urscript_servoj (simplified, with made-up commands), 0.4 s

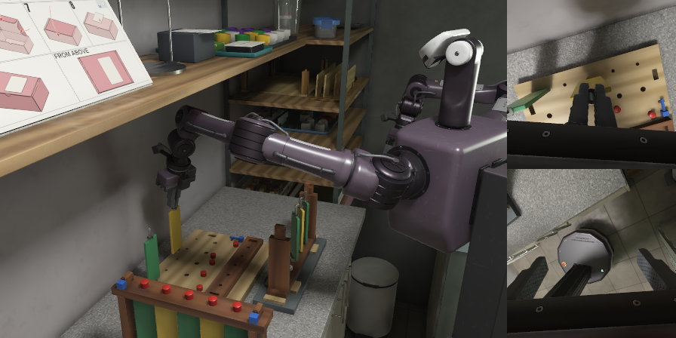R joints 143 74 -137 107 -79 27 115, 441 -343 232, 5 29 -96, 11 -95 -28, 110. L joints 113 44 -124 57 -68 17 -64, 660 434 222, 28 4 -96, 17 -99 0, 7. Torso joints 840. Base. Camera -476 1026 828, 73 -58 -37, -62 -78 0
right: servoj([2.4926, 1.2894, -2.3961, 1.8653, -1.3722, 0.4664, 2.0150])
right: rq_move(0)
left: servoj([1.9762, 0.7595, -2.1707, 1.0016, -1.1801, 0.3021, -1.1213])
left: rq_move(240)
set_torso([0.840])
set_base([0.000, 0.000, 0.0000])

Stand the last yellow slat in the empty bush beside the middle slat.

right: servoj([2.4921, 1.2891, -2.3964, 1.8640, -1.3717, 0.4667, 2.0141])
left: servoj([2.1164, 0.9200, -2.0995, 1.3839, -1.3126, 0.1577, -0.9068])
left: rq_move(255)
